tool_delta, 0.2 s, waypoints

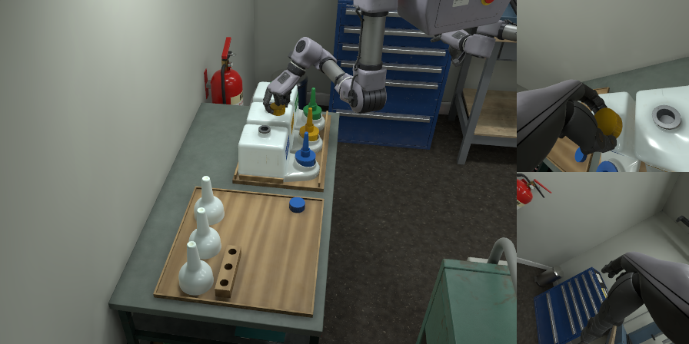R 695 904 1821, 10 77 63, -54 -49 68, 96, tips 15 -12 123, 26 105 124, 5 106 125, -16 106 122, -40 102 103. L 55 984 1560, 0 100 0, 88 0 47, 46, tips 15 -16 125, 23 -77 125, 5 -77 125, -12 -43 55, -28 -40 51. Base. Camera 1234, -1 63 77, 100 1 0

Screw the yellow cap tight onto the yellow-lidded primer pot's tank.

R500500500501500501500t500500500i500500500r500500500 L545512494500500504486t501486498i500507499m500508498r500500500l500500500 B500500500
